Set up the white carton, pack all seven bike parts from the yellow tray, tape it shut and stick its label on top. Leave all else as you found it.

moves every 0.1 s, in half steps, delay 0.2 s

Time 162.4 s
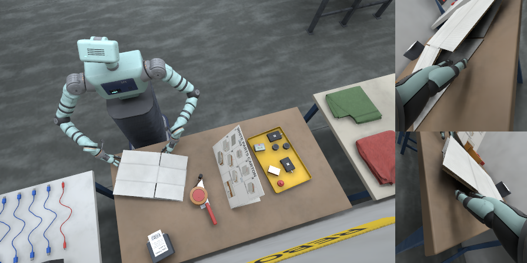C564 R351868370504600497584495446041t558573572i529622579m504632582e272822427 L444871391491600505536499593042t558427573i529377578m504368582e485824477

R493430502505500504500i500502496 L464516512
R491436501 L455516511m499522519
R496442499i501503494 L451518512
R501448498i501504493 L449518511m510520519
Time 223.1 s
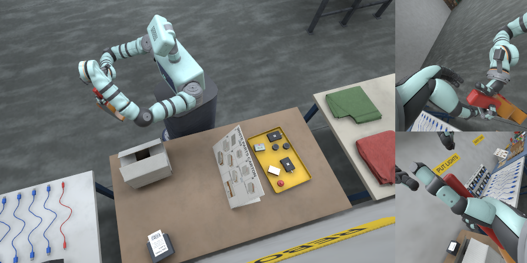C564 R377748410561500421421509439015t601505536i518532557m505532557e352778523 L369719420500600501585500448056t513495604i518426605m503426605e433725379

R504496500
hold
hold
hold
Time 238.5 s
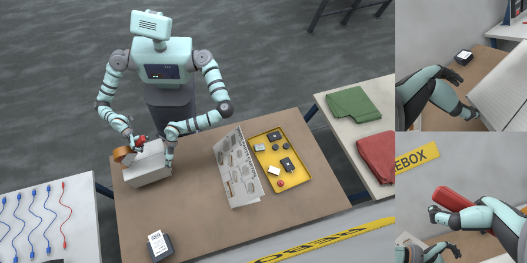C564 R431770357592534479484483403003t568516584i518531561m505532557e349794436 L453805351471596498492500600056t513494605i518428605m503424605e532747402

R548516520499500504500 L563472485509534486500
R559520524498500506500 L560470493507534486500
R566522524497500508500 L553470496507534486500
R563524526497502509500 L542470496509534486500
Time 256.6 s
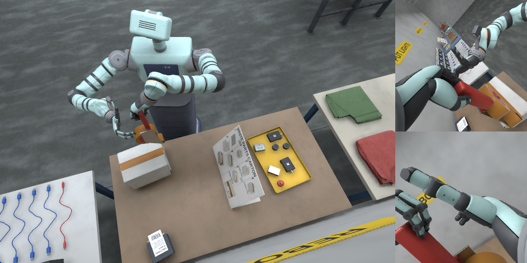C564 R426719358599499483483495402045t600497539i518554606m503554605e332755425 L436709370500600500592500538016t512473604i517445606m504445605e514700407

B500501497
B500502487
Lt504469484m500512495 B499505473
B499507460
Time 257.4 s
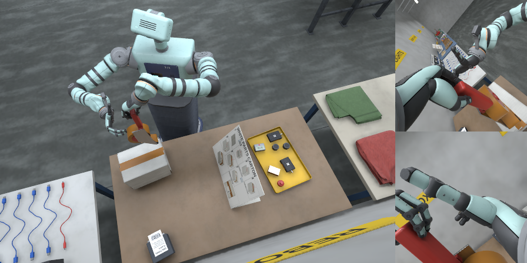C564 R412719363595499469469495405045t600497539i518554606m503554605e328755445 L423709372500600500597500525016t512473604i517445606m503445605e505700397

B498513429
B498512432
B499511437
B499510444
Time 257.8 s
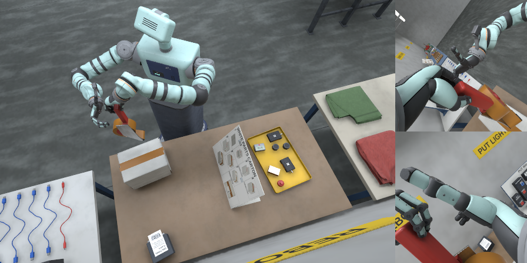C564 R392720373586499449449496414045t600497539i518554606m503554605e328755472 L406709380500600500600500503016t512473604i517445606m503445605e490700386

B499508455
B499506468
B500503482
hold
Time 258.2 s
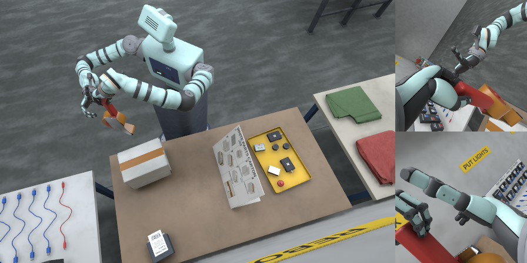C564 R379719383577499436436495423045t600497539i518554606m503554605e331755489 L394709388500600500599500487016t512473604i517445606m503445605e479700381

hold
hold
hold
hold
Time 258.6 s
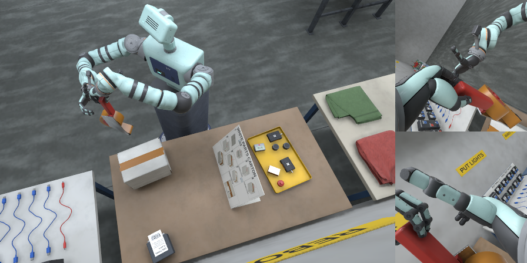C564 R377720384576499435435496424045t600497539i518554606m503554605e332755490 L392709389500600500599500485016t512473604i517445606m503445605e478700380

R506500502 L506498502
R504510501e503526491 L504508500e492520497
R503524499e504552484 L503522499e488538493
R501540498e504566482 L501538498e488552491
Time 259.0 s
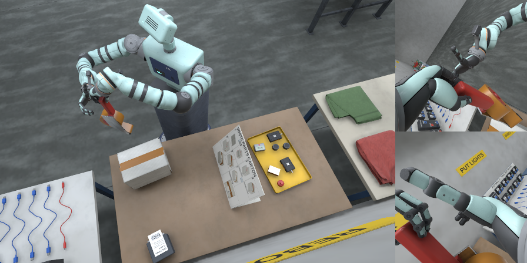C564 R378720385576499435435495424045t600497539i518554606m503554605e332757489 L392709389500600500599500485016t512473604i517445606m503445605e478702380

R501548498e504572484 L501546498e492556488
R500552500500500500500e503574486 L502550501502500501500e493558485
R504544501e500566487 L504544501e494552487
R506538502500500500500e499556487 L505536504e493546489
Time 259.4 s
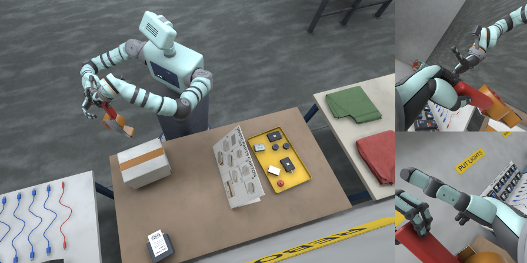C564 R377731384576499435435496424045t600497539i518554606m503554605e333774486 L392720388500600500599500485016t512473604i517445606m503445605e477715377

R505538504e498554489 L505534504e491544490
R505534504e498552489 L505532504e493544491
R506532502e497550486 L505532504e493540491
R506532502e497550486 L505530504e493538491
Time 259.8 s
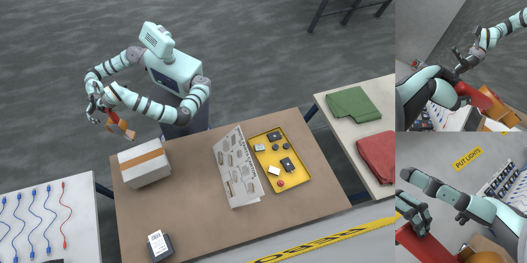C564 R377741384576499435435496424045t600497539i518554606m503554605e332786484 L392730388500600501599500485016t512473604i517445606m503445605e476725374

R505524504e495546483 L505522504e492534493
R504508506e495530485 L507506505e492520497
R504496506497500501500 L507494505497500501500
hold
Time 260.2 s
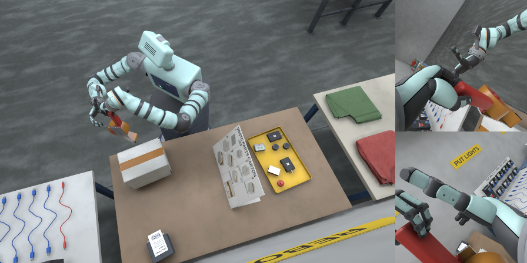C564 R377748384576499435435496424045t600497539i518554606m503554605e331795481 L392737388500600501599500485016t512473604i517445606m503445605e476732372

hold
hold
R503500499
R497502508506496507500 L508486479497506501500
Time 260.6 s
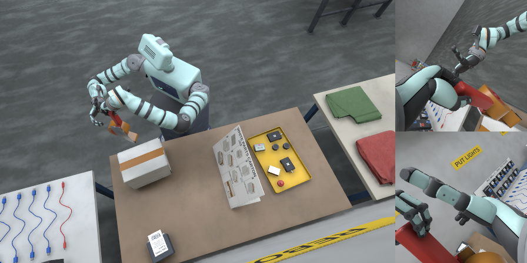C564 R378747385576499435435495424045t600497539i518554606m503554605e331795481 L392736389500600500599500485016t512473604i517445606m503445605e476731373

R487506523512492519500 L523466443490514503500
R482508536516490527500 L536452420483518505500
R483508541517488530500 L543452413481518506500
R481508540519488530500 L549456414481518506500
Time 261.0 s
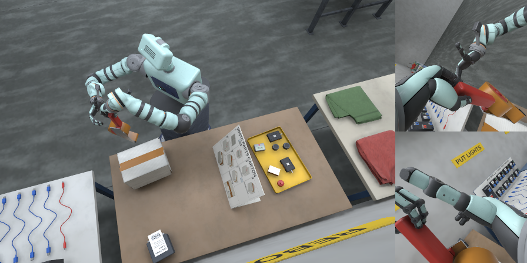C564 R375749388578510438438494422046t600497538i518554606m503554605e327786489 L395732380499600495598500478016t512473604i517445606m503444605e477731372

R480508537519488530500 L556464412481514506500
R482510538519488530500 L564474415480510508500
R482510536519488530500 L572484420480506508500
R484508537519488528500 L579496425479502505500
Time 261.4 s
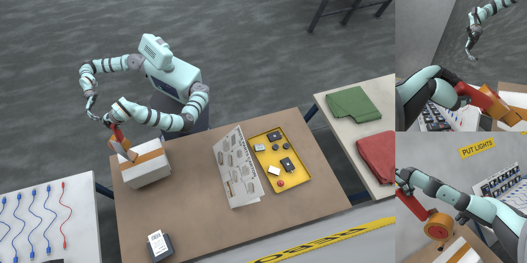C564 R370752397577536448447491416046t600496538i518554606m503554605e324774501 L406724360493598482594501467016t512473604i517445606m503444605e483730371

R484508539519488530500 L583510431481496506500
R482508538519488530500 L585524442480488508500
R482510536519488528500 L586536451481482506500
R484510537519488530500 L587546460483478505500
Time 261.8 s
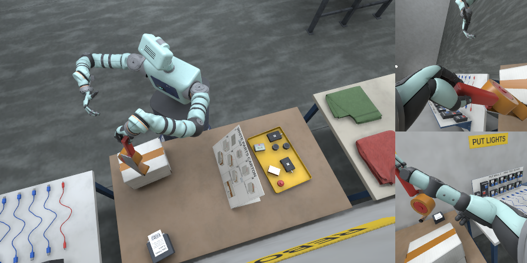C564 R365755405570560461457492410046t600496538i518554606m503554605e325767506 L423725343488594467594500467016t512473604i517445606m503444606e498737366

R484510539519488530500 L586556470484474503500
R482510538519488530500 L581562477484472503500
R482510538519488530500 L578564484484472503500
R482510538519488530500 L576570490487468501500
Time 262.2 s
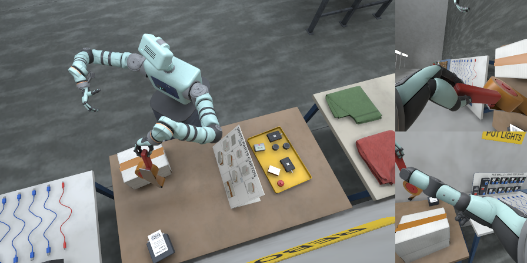C564 R361759413557579477467496406046t600496538i518554606m503554605e326761509 L442738334493588453599500485016t512473604i517445606m504444606e521748366

R482512538519488530500 L573574493487466500500
R482512538519488528500 L570576496488466498500
R482512538519488528500 L568578502488466498500t503469485m500513494
R481512540519488530500 L564580505486464497500
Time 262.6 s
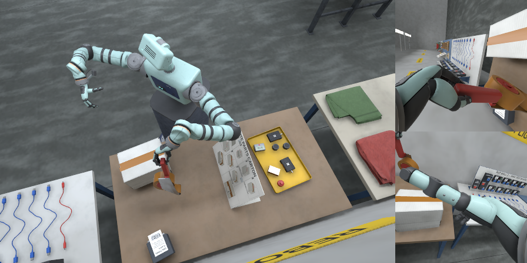C564 R356762422539592493476503403046t600496538i518554606m503554605e327757511 L459754330506582443600500510016t512473604i517445606m504444606e543752376

R481512540519490530500 L563578508487464495500
R482512538519490530500 L560576511489466496500
R484514539519488530500 L556574510489468496500
R487510529513490522500 L544558508496474499500
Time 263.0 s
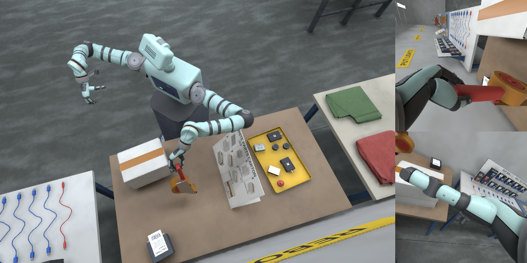C564 R351766431516598509482512402046t600496538i518554606m503554605e328753513 L474773331524576440593500537016t512474604i517446606m503445605e555745391

R493502514507496511500 L525534507509484505500
L511518506521492512500
L503508503528496517500
L500502504529500519500
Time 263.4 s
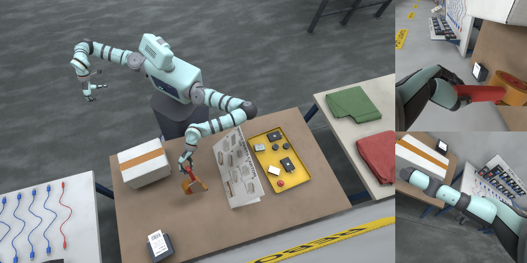C564 R348768435502598517486517403046t600496538i518554606m503554605e328752514 L482785333532578447586500551016t512474604i517446606m503445605e556742395

L500502504531500520500
L500502504532500518500
L499504504532500518500
R501498503 L499504504533500521500
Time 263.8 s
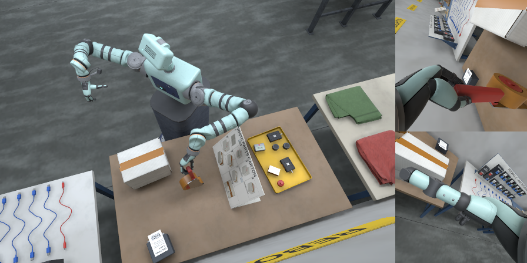C564 R348768435502598517486518403046t600496538i518554606m503554605e328752514 L482788333520593468585500552016t512474604i517446606m503445605e557741396

L500504504531500520500m501511495
L500506504531500520500
L500506504531500520500
L500502504524500515500
